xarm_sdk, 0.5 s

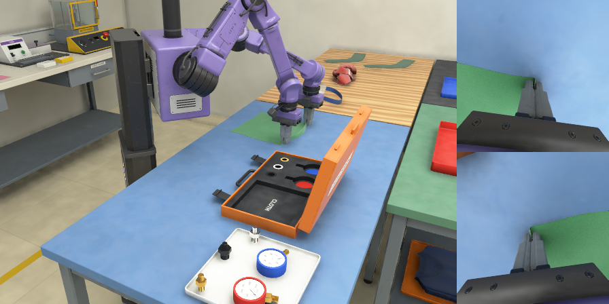R 407 -184 13, 0 0 -100, -60 80 0, 4. L 576 -54 13, 0 0 -100, 60 -80 0, 4. Base. Camera -244 -1402 643, 30 84 -45, 94 -33 0
right.set_servo_cartesian([407.5, -184.4, 13.1, 180.0, -0.1, -143.2])
right.set_gripper_position(34)
left.set_servo_cartesian([575.8, -54.0, 13.1, -179.8, -0.1, 37.1])
left.set_gripper_position(40)
base.move(0.0, 0.0, 0.0)

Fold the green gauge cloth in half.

right.set_servo_cartesian([408.2, -185.2, 10.0, 179.9, -0.1, -143.2])
right.set_gripper_position(0)
left.set_servo_cartesian([576.8, -53.5, 9.0, -180.3, 0.1, 37.0])
left.set_gripper_position(0)
